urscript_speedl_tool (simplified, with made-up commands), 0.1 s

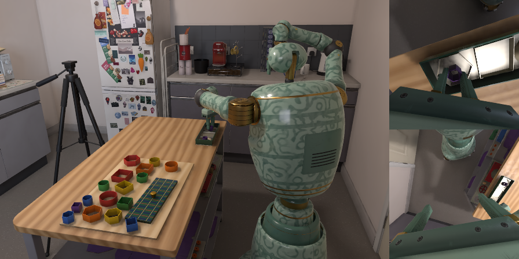R 437 301 1611, 0 100 0, -93 0 -36, 110. L 87 666 1766, 0 100 1, -69 1 -73, 28. Base. Camera 695, -1 36 93, 100 2 0

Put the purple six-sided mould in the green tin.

right: speedl(in_tool([0.000, 0.000, 0.000, 0.00, 0.00, 0.00]), a=5)
right: rq_move(0)
left: speedl(in_tool([0.000, 0.000, 0.000, 0.00, 0.00, 0.04]), a=5)
left: rq_move(202)
set_base([0.000, 0.000, 0.00])
